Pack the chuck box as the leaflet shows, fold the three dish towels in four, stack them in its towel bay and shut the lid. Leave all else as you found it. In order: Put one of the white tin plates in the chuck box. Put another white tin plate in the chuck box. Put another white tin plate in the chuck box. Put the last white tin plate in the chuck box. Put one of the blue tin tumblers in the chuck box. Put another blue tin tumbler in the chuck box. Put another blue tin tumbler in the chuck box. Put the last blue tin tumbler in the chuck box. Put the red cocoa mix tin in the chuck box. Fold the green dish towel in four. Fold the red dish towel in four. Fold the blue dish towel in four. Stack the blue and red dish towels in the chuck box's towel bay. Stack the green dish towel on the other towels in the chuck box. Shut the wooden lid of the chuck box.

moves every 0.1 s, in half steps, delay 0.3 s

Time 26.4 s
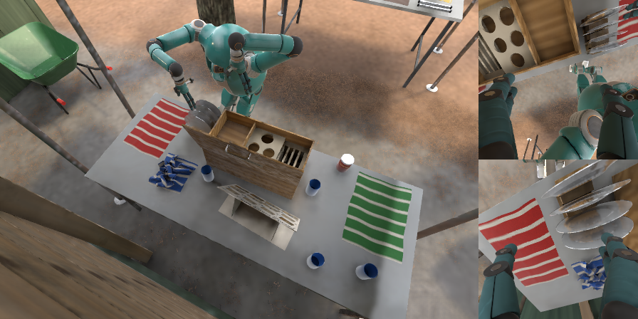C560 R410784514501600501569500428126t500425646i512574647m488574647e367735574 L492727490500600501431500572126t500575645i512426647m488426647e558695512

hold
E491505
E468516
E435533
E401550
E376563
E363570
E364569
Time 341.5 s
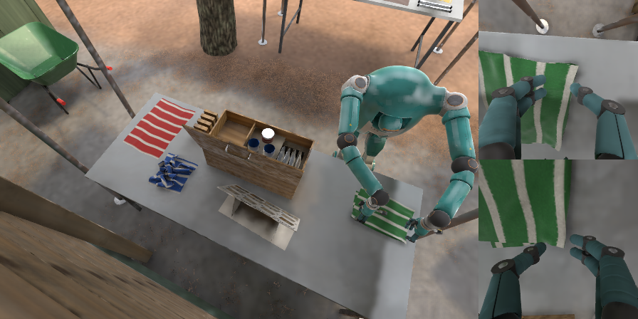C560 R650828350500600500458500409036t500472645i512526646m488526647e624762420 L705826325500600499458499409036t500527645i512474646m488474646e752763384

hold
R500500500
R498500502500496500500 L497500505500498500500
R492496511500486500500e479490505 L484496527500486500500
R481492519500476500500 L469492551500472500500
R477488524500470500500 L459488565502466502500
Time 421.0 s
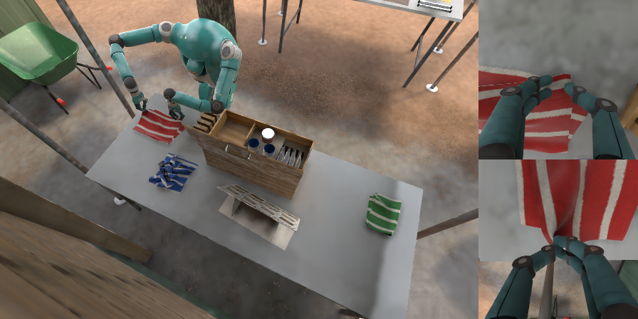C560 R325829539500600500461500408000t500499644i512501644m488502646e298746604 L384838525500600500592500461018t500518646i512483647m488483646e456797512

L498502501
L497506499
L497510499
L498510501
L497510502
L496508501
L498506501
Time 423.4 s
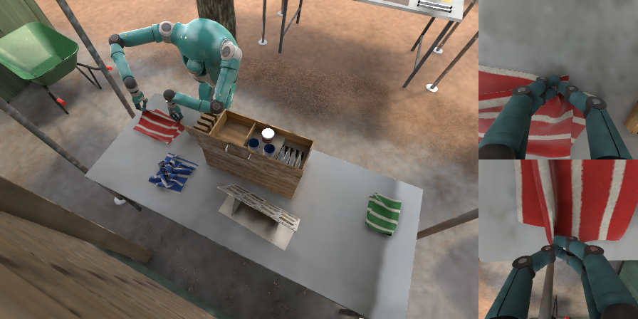C560 R325829539500600500461500408000t500499644i512501644m488502646e298746604 L382841525500600500592500461000t500507647i512494648m488490647e455798512

hold
Lm500514494
hold
hold
Rt500499500i500503501m500500499
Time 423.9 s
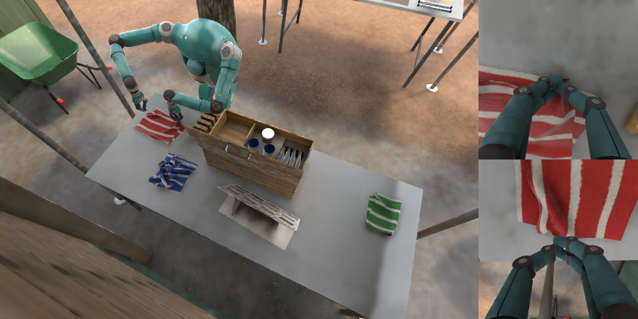C560 R325829539500600500461500408000t500499644i512501644m488502646e298746604 L382841525500600500592500461000t500505645i512498646m488493646e455798512

hold
Rt500501500i500502501m500498499
Rt500506497i500497499m500494497
Rt500502498i500501500m500496498
Rt500497500i500504501m500499500
hold
Rt500499500i500503501m500499500
R501502502t500499500i500503501m500500499
R503510505t500493501i500508502m500505500
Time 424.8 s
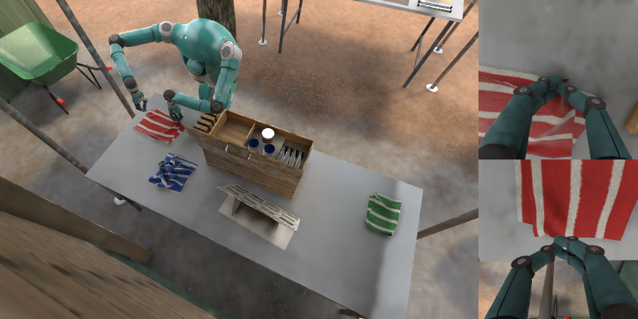C560 R325829539500600500461500408000t500497644i512502645m488503646e298746604 L382841525500600500592500461000t500505645i512498646m488493646e455798512

R506518508500502500500t500485501i500516502m500513500
R508520509t500481501i500519502m500517501
R507520507500502500500
R507520507500502500500
R507520510500502500500t500498500i500502500m500503500
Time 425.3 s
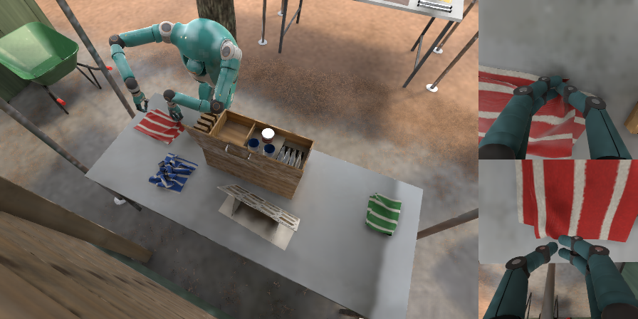C560 R326831540500600500460500408006t500488645i512511646m488510646e298747605 L382841525500600500592500461000t500505645i512498646m488493646e455798512

R507520510500502500500
R506520508
R506518505500502500500
R503516505t500501501i500499500
R501514502m500499500
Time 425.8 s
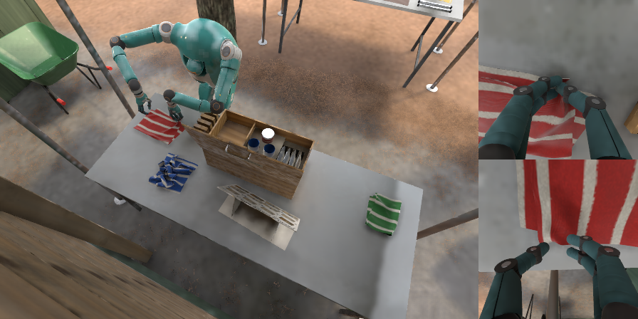C560 R328837543500600500459500409026t500477645i512521647m488521647e298750605 L382841525500600500592500461000t500505645i512498646m488493646e455798512

R500512500
R500512500t500501500
R500512500
R499512498
R499510498
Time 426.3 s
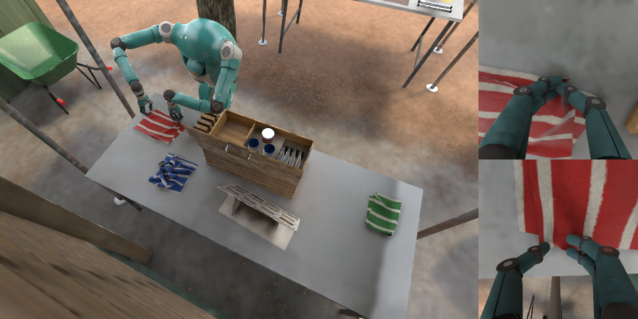C560 R329840543500600500458500409025t500478646i512520647m488520647e298752605 L382841525500600500592500461000t500505645i512498646m488493646e455798512

hold
Rm500501500
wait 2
Rt500505500i500496500m500495500
hold
Rt500505500
Rt500505500i500496500m500495500
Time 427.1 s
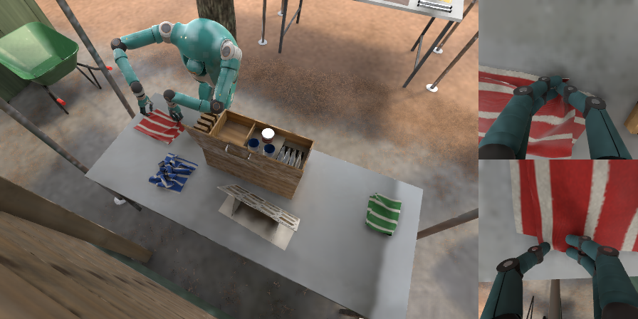C560 R329842543500600500458500409023t500479646i512519646m488520647e298753604 L382841525500600500592500461000t500505645i512498646m488493646e455798512

R501506502500500500500t500505500i500496500m500495500
Rt500505500m500495500
Rt500505500i500496500m500495500
Rt500504500m500495500
Rt500504500i500496501m500495500
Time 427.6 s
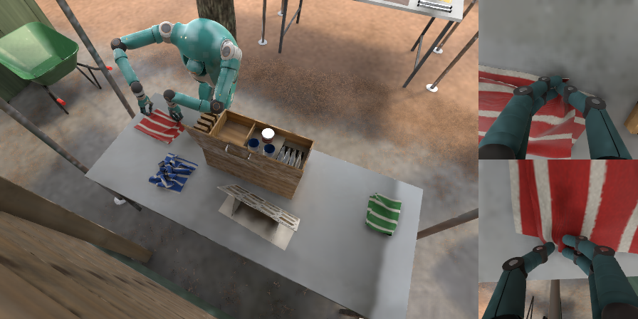C560 R329842543500600500458500409009t500487645i512514646m488512647e298753604 L382841525500600500592500461000t500505645i512498646m488493646e455798512

Rt500504500m500495500
R499506503t500505500i500496500m500495500
Rt500505500i500495500m500494500
Rt500501500i500494500m500493500
Rt500501499m500498499
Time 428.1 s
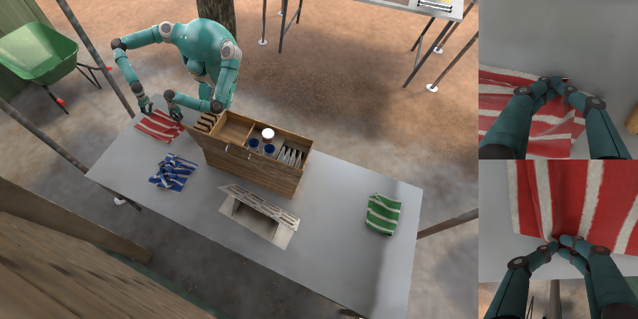C560 R329842543500600499458499409000t500492646i512510647m488507647e298753604 L382841525500600500592500461000t500505645i512498646m488493646e455798512

Rt500504498i500497499m500496498
Rt500511496i500493497m500492496
Rt500517492i500489494m500487494
Rt500520490i500486493m500484492
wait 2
Ri500492497m500489495
hold
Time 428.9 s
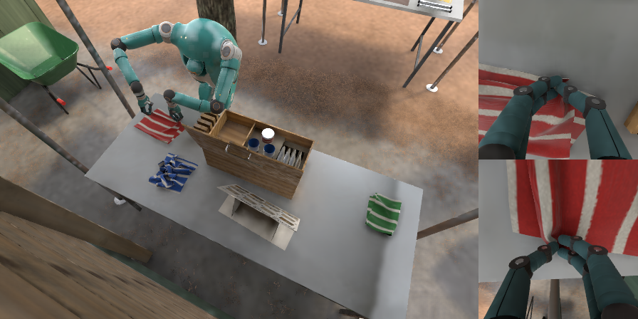C560 R329842543500600499458499409000t500492646i512508647m488505647e298753605 L382841525500600500592500461000t500505645i512498646m488493646e455798512

hold
R500498500 L502498499
R501490497t500511494 L501490497
R501484494 L499484496
R501480494 L499480496
R501478494 L499478491
R500476493 L498476487
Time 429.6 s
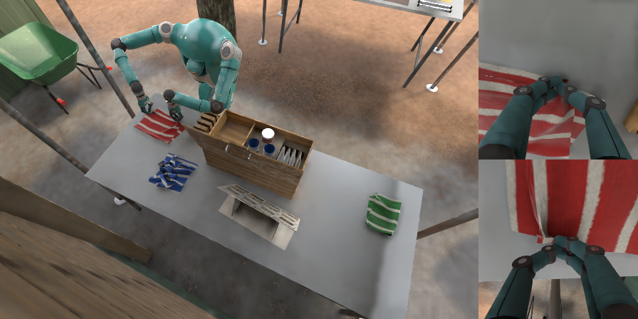C560 R329842543500600500458500409000t500500643i512502645m488501646e298753605 L383840524500600500592500461000t500505645i512498646m488493646e455797512

R499474488 L499474484
R500472486t500503499i500499500m500497498 L500472483
R500470483e503482491 L499472481
R501470484t500502499i500500499m500498499e503480491 L499472481
R500470486t500498500i500503501m500500499 L500472478
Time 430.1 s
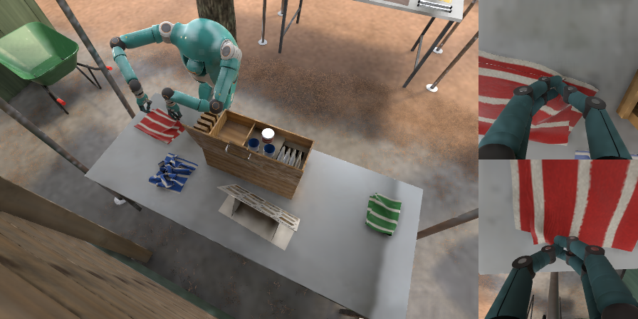C560 R329835541500600500458500409000t500500643i512502645m488501646e298750604 L382834522500600500592500461000t500505645i512498646m488493646e454794510

R500474486t500497501i500504501m500501500 L499474481
R500482490t500497500i500503501 L499484488
Rt500499500
hold
Rt500499500
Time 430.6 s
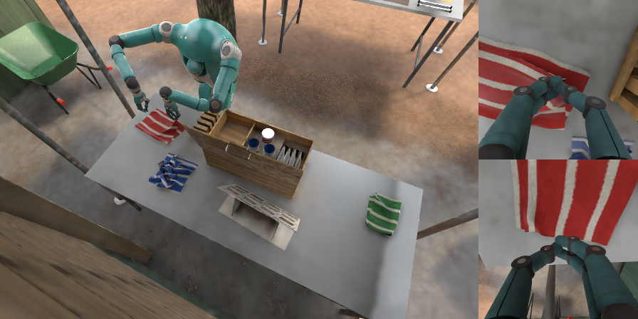C560 R329827537500600500458500409000t500498644i512504645m488503646e299746602 L382826516500600500592500461000t500505645i512498646m488493646e454790508

hold
hold
Rt500498500
R501502502i500503501
Rm500501500
R500502500
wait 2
L509508499500498500500
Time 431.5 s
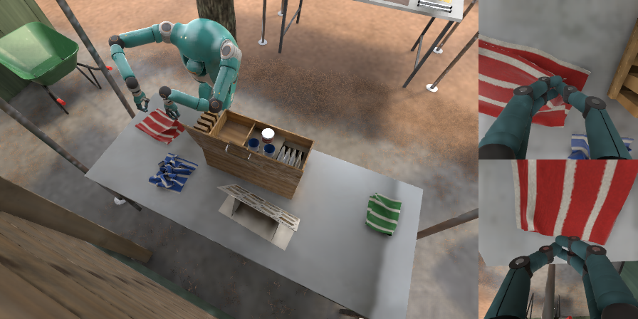C560 R329827537500600500458500409000t500497643i512504645m488503646e299746602 L382825516500600500592500461000t500505645i512498646m488493646e453789507

L518516498500494500500
Rt500498500 L522520497500494500500
L522520497500494500500
Ri500499500m500502501 L520520498
L525524497500494500500
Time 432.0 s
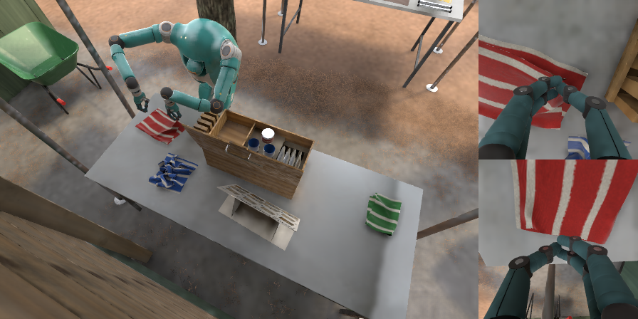C560 R329827536500600500458500409000t500496643i512506646m488503646e299746602 L384827516500600500593500463000t500505645i512498646m488493646e455791507

L524522496
L524524496502496499500
Rm500501500 L521522495502496499500
L519518496500494500500e520516508
Rt500500501i500499500 L518518498e520520511
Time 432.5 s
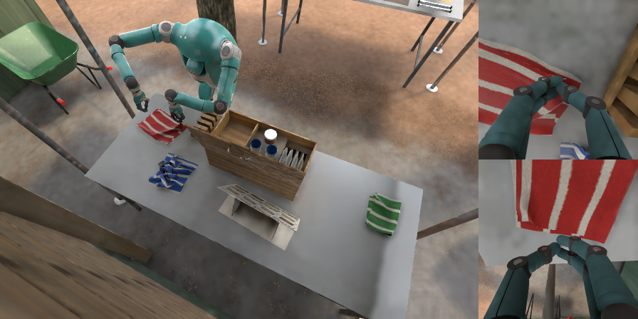C560 R329827537500600500458500409000t500495643i512505646m488504646e299746602 L389832516500600499594500467000t500505645i512498646m488493646e461794508

Rt500506498i500495498m500496498 L518518498501496502500e518518509
Rt500511495i500491496m500491496 L515514497
L508504497500498500500
Rt500503499i500497499m500497499
Rt500498501i500501500m500501500
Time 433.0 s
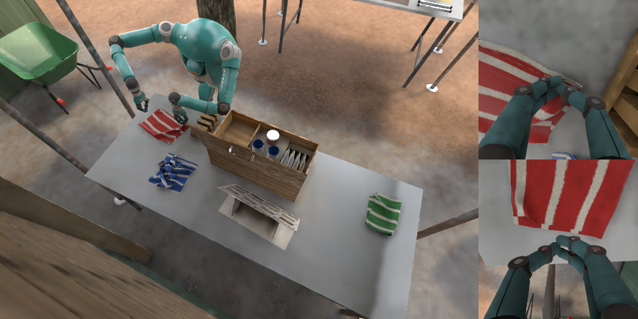C560 R329827537500600500458500409000t500496643i512504646m488504646e299746602 L393837515500600500596500471000t500505645i512498646m488493646e466798509

hold
Li500512494
Lt500490494i500506496m500508496
Ri500499500 Lt500504498i500493499m500496499
Rm500499500 Lt500517500i500482500m500486500
Lt500519501i500480501m500483501
Lt500517501m500486501
Lt500508500m500493500
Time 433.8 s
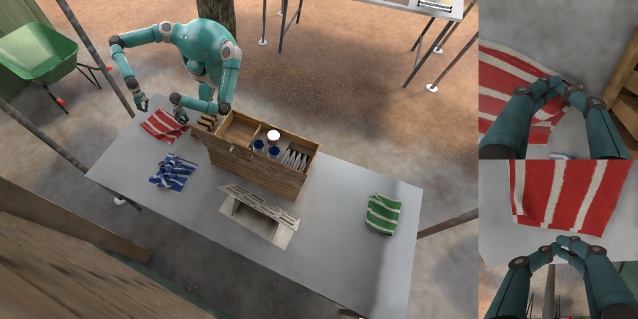C560 R329827537500600500458500409000t500496643i512505646m488505646e299746602 L394837515500600500596500471000t500505645i512497646m488493646e466799510

Lt500502500m500498500
Rt500501501
Rm500499500
Rt500501500 L500498500
L500492500
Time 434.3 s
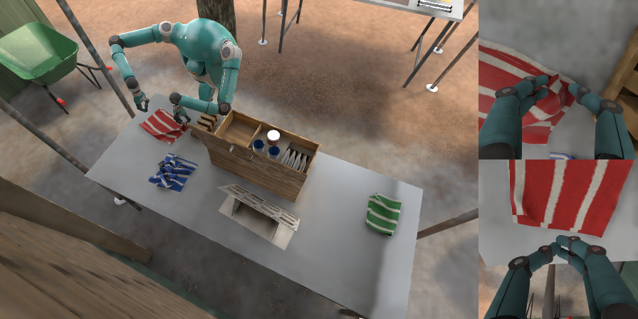C560 R329827537500600500458500409000t500496644i512505646m488505646e299746602 L394837515500600500596500471030t500524645i512477647m488477647e466799510

Rm500498499 L502484499e496502501
L501478497e494502502
L500478500e492500503
Rt500501500 L498474501500502500500e490496500
L498472501
L497466502500506500500
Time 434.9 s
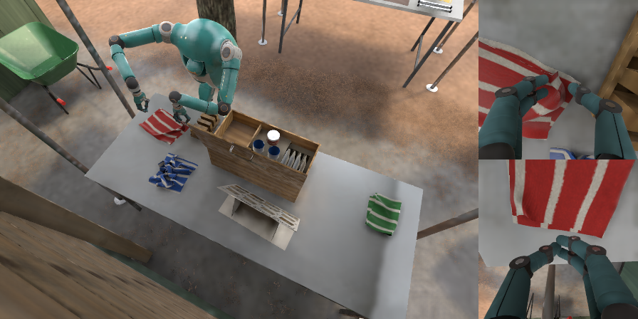C560 R329827536500600500458500409000t500496644i512505646m488504646e299746601 L394834515500600500596500471030t500524645i512477647m488477647e466799510

L494460502500510500500e487472485
L492462503500512500500e490460478
L494462502500512500500e492454474
L497474502500508500500e495468482
L498490501
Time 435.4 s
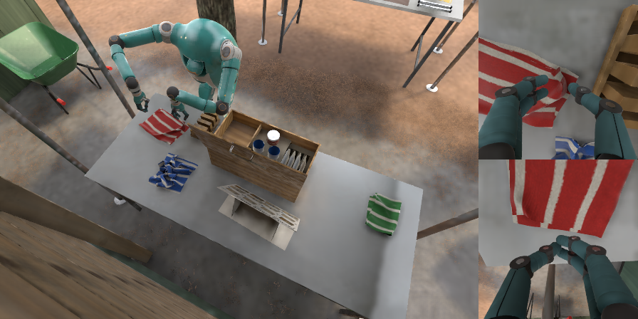C560 R329827536500600500458500409000t500496644i512505646m488504646e299746602 L393825515500600500594500466030t500524645i512477647m488477647e463795508

hold
hold
R501498504500494500500m500498499 L467494491500516500500t500501500i500499500m500499500e476466490
R504494509500488500500t500497501i500502500m500502500 L438488484500532500500e453434481
R503494512500486500500t500487502i500511501m500511501 L435486484500538500500e451432485
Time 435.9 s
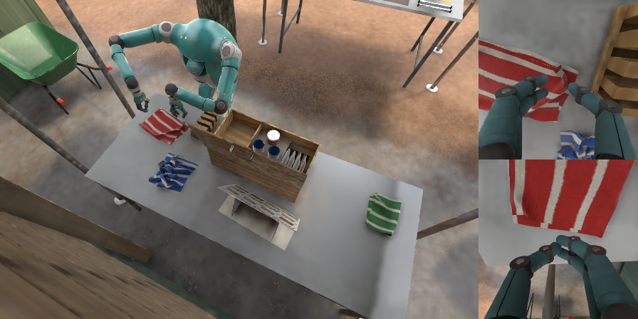C560 R329827536500600500458500409000t500496644i512505646m488504646e299746602 L392820516500600500592500461030t500524645i512477647m488477647e462789504

R505496511500486500500t500480501i500517500m500517500 L449492486500538500500e461456496
R506494508500484500500t500481500i500516500m500518500 L465492488498538501500
R505494507500484500500t500488500i500511500m500512500 L476496490498538501500
R505496507500484500500t500495500 L481498494501538502500
R505498507500486500500 L484498494501538502500
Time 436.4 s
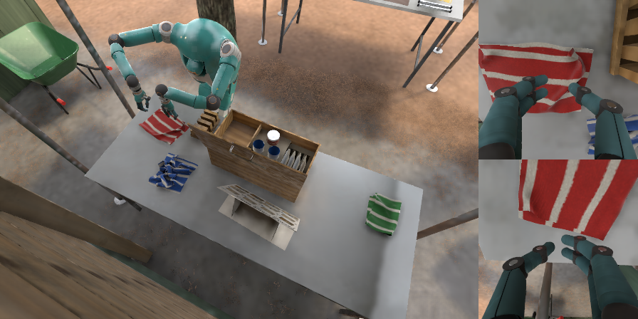C560 R330825539500600500468500405016t500483646i512516647m488515647e299745603 L379818512501600500577500436032t500525645i512476647m488476647e452776502

R503498505500486500500 L485498493498538501500
R503498505500484500500 L488498494498538501500
R505498504500484500500 L488498494498536501500
R505498504500486500500 L489500495500536500500
R505498504500486500500 L489500495500538500500
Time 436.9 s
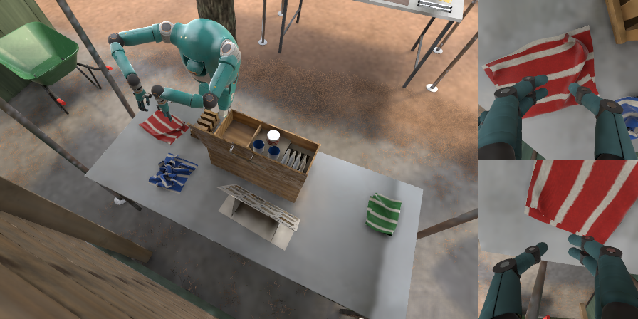C560 R331824540500600500482500402032t500475645i512524647m488524647e298744604 L374817510500600500550500413032t500525645i512476647m488476647e448773502

R505498504501486502500 L489498495498538501500
R505498504503486501500 L491498494498536501500
R504498502502484499500 L493500493500536500500
R504498502500484500500 L491500494500538500500
R505498504500486500500 L491500494500538500500
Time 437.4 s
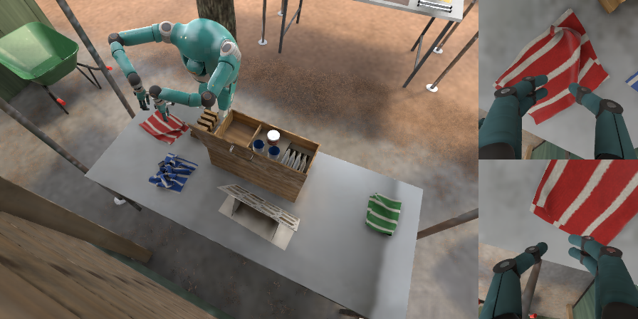C560 R332824542499600500496500400032t500475645i512524647m488524647e298744605 L371817509500600500517500401032t500525645i512476647m488476647e446770502

R505498504500486500500 L492500496498538501500
R504498502500484500500 L494500495498536501500
R504498502500484500500 L494500495500536500500
R504498502500486500500 L492500496500538500500
R504500502500486500500 L492500496498538501500
